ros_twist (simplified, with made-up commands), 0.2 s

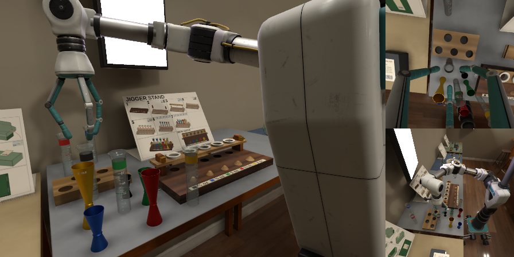R 567 153 190, 0 0 -100, -50 -87 0, 60, tips 0 -36 200, 32 18 200, -31 18 200. Base. Camera -12 303 308, 71 -67 -21, -69 -72 -3

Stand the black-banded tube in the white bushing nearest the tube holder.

twist: {linear: {x: 0.004, y: -0.002, z: -0.007}, angular: {x: 0.00, y: 0.00, z: 0.00}}
gripper: {position: 0.060}
thumb: {thumb_x: 0.000, thumb_y: 0.000, thumb_z: 0.000}
index: {index_x: 0.000, index_y: 0.000, index_z: 0.000}
middle: {middle_x: 0.000, middle_y: 0.000, middle_z: 0.000}
cmd_vel: {linear: {x: 0.000, y: 0.000}, angular: {z: 0.00}}
